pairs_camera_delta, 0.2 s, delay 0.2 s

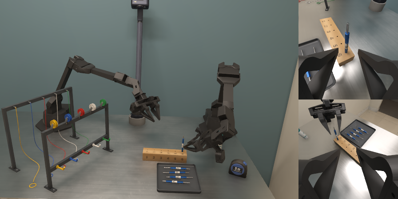R 29 91 1200, 48 82 -31, -74 18 -65, 33. L 175 208 1167, -68 39 62, 55 -29 78, 40. Camera 671, 3 -94 -34

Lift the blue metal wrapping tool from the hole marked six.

R: position x=+0 y=+0 z=+0 rotation rx=-0.1 ry=-0.1 rz=+0.0 | L: position x=-16 y=+14 z=+17 rotation rx=-1.0 ry=+0.5 rz=+0.2 grip=+1
